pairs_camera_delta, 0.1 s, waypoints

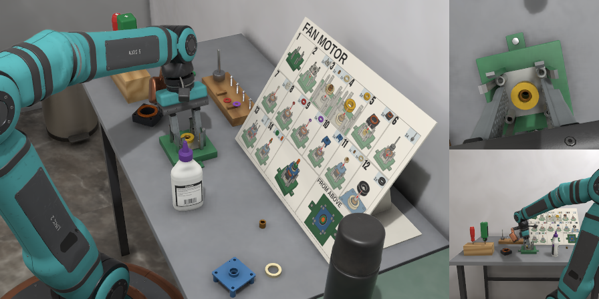R -88 -33 1392, 11 90 42, -91 26 -32, 41. Camera 889, 0 -78 -62

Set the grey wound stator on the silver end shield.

position x=-1 y=-21 z=-15 rotation rx=+0.1 ry=+0.1 rz=+0.4
